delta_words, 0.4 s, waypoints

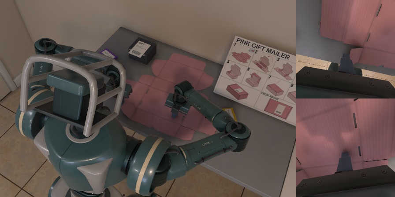R 125 1088 728, -10 99 5, 90 11 -43, 0. L -129 1048 778, 4 100 -3, 90 -5 -43, 0. Base. Camera 1964, 0 80 60, 100 0 0

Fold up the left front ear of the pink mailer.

R left 3 down 4 near 1 tipleft 1 L right 60 near 30 tipnear 5 tipright 10 B500500500
